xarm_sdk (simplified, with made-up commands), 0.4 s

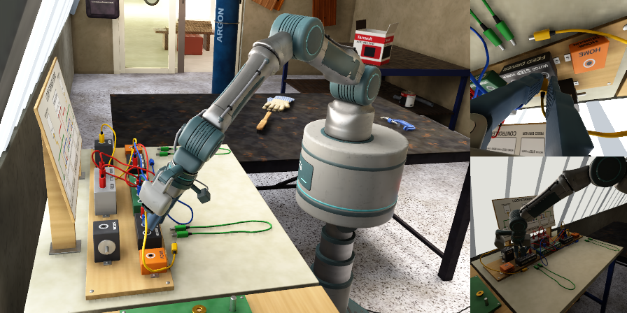R 659 435 83, 43 -14 -89, 47 88 9, 11. Base. Camera 630 1396 655, -15 -91 -38, -99 13 7
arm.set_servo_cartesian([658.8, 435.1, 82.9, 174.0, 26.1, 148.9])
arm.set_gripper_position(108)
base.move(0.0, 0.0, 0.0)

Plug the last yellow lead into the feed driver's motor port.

arm.set_servo_cartesian([663.3, 433.7, 75.4, 174.0, 26.0, 148.9])
arm.set_gripper_position(0)
base.move(-0.1, 0.0, 0.0)
